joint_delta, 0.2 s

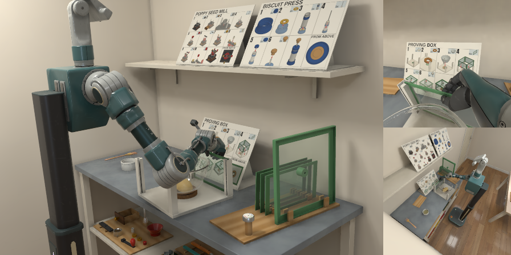R joints 18 30 -30 97 40 -39 44, 589 -51 175, 15 65 -75, 99 -8 14, 1, tips 15 37 124, 21 53 125, 4 52 125, -13 51 122, -27 54 109. Torso joints 908. Base. Camera -548 -1362 710, 60 76 -23, 77 -63 -5

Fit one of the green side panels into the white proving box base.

R500500501501499498501503t500498500i500500500m500502500r500502500l500502500 B500500500
